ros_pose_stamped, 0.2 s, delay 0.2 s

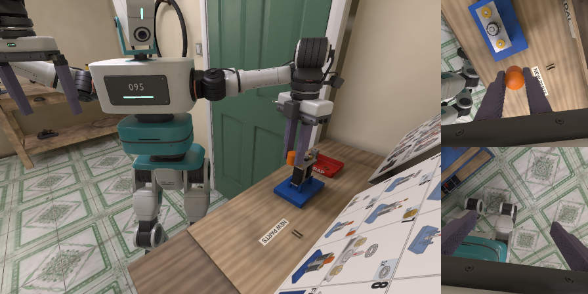R 304 -165 1158, 0 0 -100, 0 -100 0, 128. L 306 475 1019, 1 0 -100, 88 47 1, 30. Camera 784 307 1309, -88 -6 -48, -5 100 -2
right_pose: {position: {x: 0.3044, y: -0.1654, z: 1.1577}, orientation: {x: -1.000, y: 0.001, z: 0.002, w: 0.002}}
right_gripper: {position: 0.1280}
left_pose: {position: {x: 0.3057, y: 0.4747, z: 1.0194}, orientation: {x: 0.514, y: 0.858, z: 0.001, w: 0.005}}
left_gripper: {position: 0.0302}

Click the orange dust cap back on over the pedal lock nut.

right_pose: {position: {x: 0.3042, y: -0.1654, z: 1.1577}, orientation: {x: -1.000, y: 0.001, z: 0.001, w: 0.002}}
left_pose: {position: {x: 0.2558, y: 0.5230, z: 1.0265}, orientation: {x: 0.426, y: 0.905, z: 0.000, w: 0.001}}
left_gripper: {position: 0.0000}
